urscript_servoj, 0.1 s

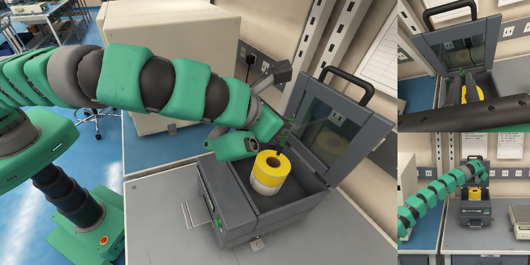R joints -15 23 7 3 40 19 126, 907 237 342, 61 62 -50, 72 -70 1, 9. Torso joints 353. Camera 874 -104 593, -34 65 -68, 89 45 -1
servoj([-0.2536, 0.4015, 0.1148, 0.0454, 0.7052, 0.3396, 2.1941])
rq_move(233)
set_torso([0.353])

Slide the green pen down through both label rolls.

servoj([-0.2597, 0.4005, 0.1159, 0.0547, 0.7157, 0.3300, 2.1700])
rq_move(255)
